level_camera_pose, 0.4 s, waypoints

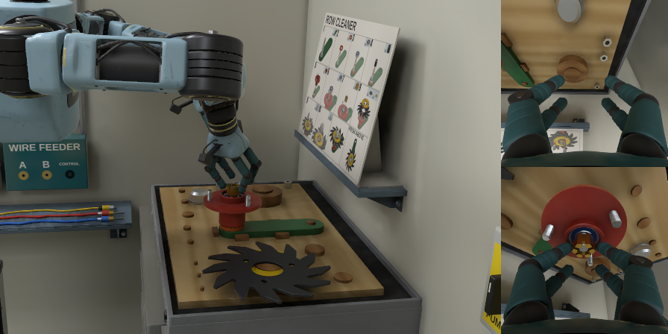R -16 427 1267, 20 93 32, -85 1 52, 33, tips 18 -24 131, 19 24 131, -19 24 131, -19 -25 131. L -53 386 1488, 42 90 8, -19 0 98, 53, tips 18 35 131, 19 -35 131, -19 -34 131, -19 34 131. Base. Camera 563, 1 30 95, 100 -4 0
R496607567520593532415501552033t500500500i500500500m500500500r500500500 L487597622542590508481500598053t500500500i500500500m500500500r500500500 B500500500

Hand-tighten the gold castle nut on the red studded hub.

R493607567484592534410501456032t500499500 L487596622542590508481500598053
